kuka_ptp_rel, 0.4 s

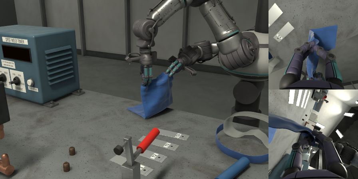R joints 74 -16 94 89 -146 -23 12, 209 297 1004, 2 98 -17, -49 16 86, 0, tips 0 -4 97, 8 2 98, -8 5 98. L joints 150 1 -49 107 26 -55 83, 257 371 989, -1 0 -100, 81 -59 0, 0, tips 0 6 97, 8 -1 98, -8 -2 98. Torso joints 288. Camera -191 1132 1272, 51 -79 -33, -84 -54 -2

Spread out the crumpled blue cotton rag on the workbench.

R: PTP_REL {A1 -2.22, A2 -0.78, A3 -0.99, A4 0.30, A5 -3.07, A6 -0.31, A7 -0.82}
L: PTP_REL {A1 1.40, A2 2.12, A3 -1.22, A4 3.91, A5 1.12, A6 4.03, A7 -1.51}
